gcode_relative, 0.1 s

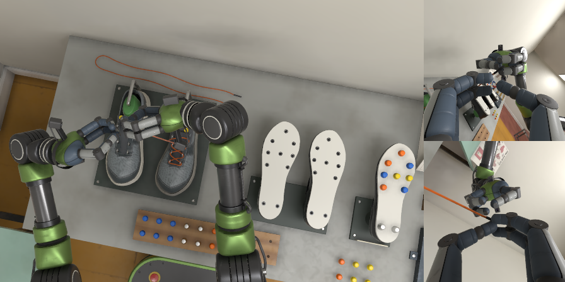R 620 172 434, -33 94 -10, -59 -12 80, 0, tips 0 -4 130, 12 4 132, -12 2 131. L 603 184 411, 49 -86 10, -65 -29 70, 5, tips 0 12 130, 12 -10 131, -12 -10 131. Base. Camera 489 -66 1452, 13 4 -99, 19 -98 -1

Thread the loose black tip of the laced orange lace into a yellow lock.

T1 G91 G1 X0.2 Y0.8 Z2.4
T2 G91 G1 X0.0 Y0.0 Z0.0 A0.0 B0.0 C0.0 S4.9
